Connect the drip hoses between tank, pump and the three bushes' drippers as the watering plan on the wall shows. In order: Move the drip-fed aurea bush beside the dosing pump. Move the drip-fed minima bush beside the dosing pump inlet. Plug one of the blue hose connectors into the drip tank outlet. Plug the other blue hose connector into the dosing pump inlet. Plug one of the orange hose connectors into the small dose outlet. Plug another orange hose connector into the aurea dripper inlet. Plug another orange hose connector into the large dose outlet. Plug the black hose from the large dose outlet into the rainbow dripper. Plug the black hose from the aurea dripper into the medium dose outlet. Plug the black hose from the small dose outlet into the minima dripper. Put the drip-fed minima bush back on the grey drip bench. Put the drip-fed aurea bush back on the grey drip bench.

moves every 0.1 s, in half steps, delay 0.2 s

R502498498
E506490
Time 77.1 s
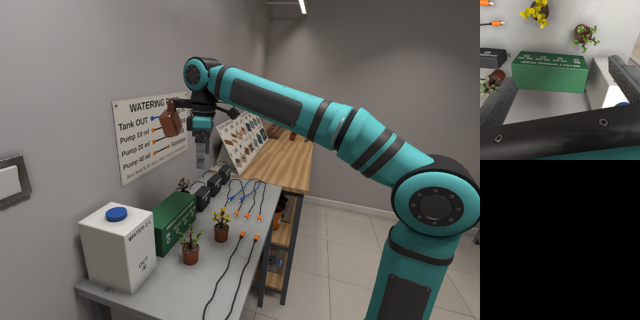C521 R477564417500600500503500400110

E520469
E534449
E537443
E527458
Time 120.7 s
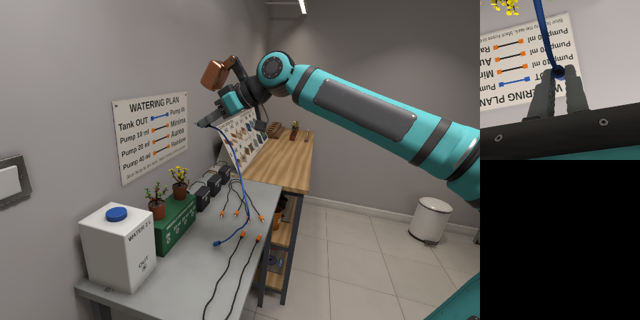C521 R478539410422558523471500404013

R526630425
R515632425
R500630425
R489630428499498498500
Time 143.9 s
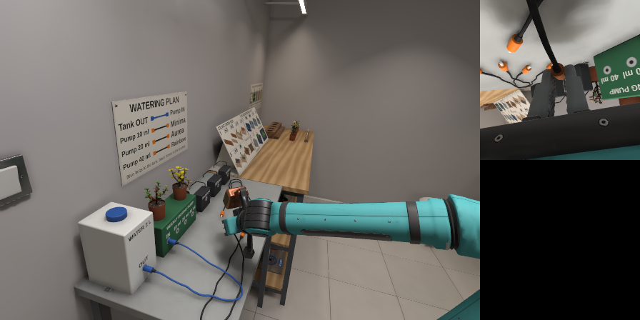C521 R497626424463564567413501450013

R425500480499450502500
R434500484500454503500
R437502485500458503500
R440504489500460503500
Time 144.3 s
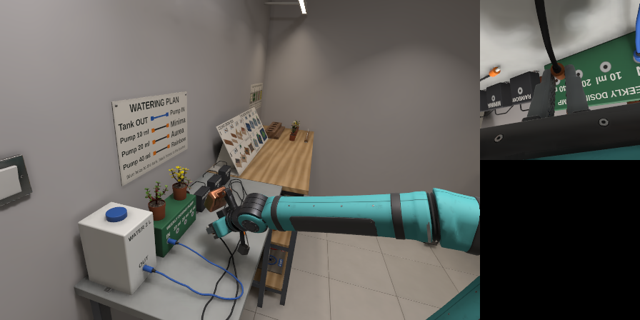C521 R482627420442565549435501424013

R443508496499462503500
R445512501499464503500
R450514506499468503500
R462510507502476504500
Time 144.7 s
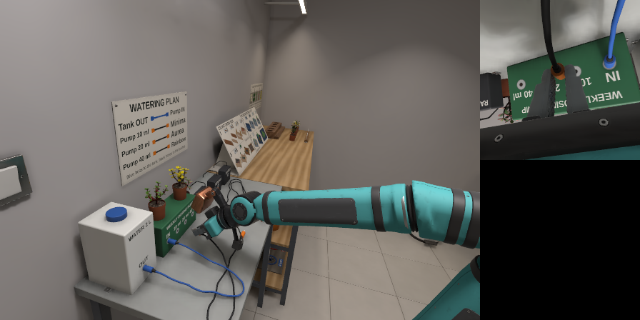C521 R471628418431564534456500410013

R479504506
hold
hold
hold
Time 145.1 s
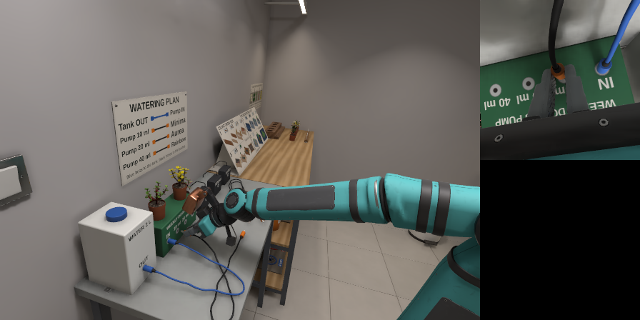C521 R463630419426563523471500404013

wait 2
R496496499500498500500
R490496501500496500500
R487498504
R487498504
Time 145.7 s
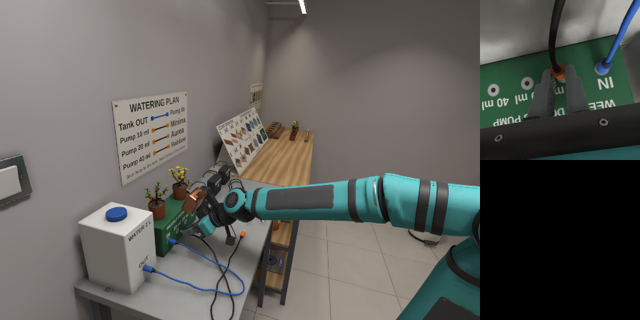C521 R463630419425563522472500404013

R487498504
R487496504
R487496504
R485496504501500502500
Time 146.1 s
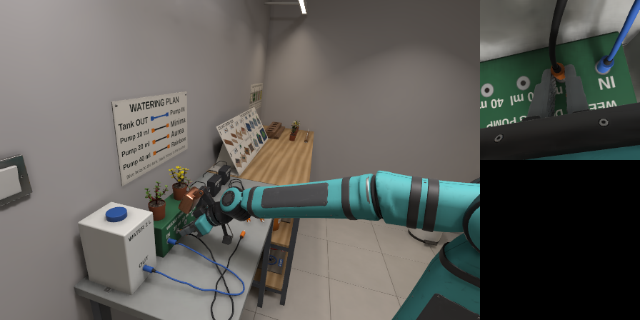C521 R460630420425563521473500404013

R483498505
R481496505
hold
R488498503
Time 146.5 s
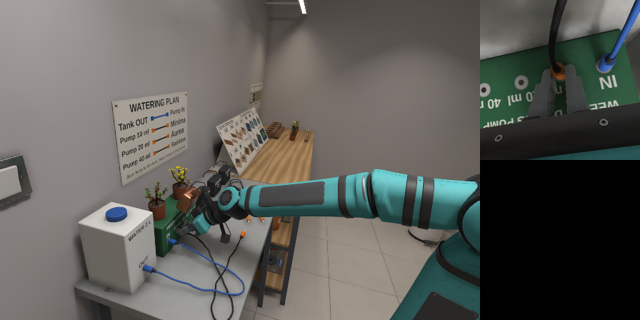C521 R458630420426564521473500404013

R498498501
R504498499
hold
hold
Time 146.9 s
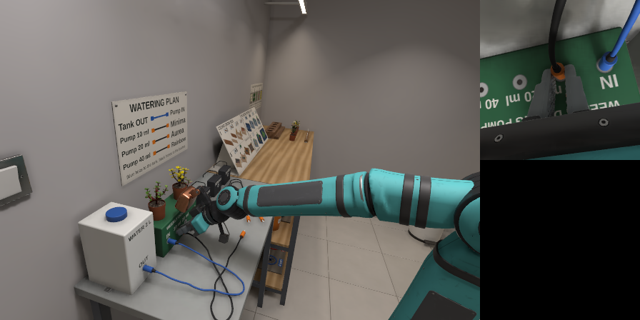C521 R457630421425563521473500404013

R503496497500500500519
hold
hold
R502498499
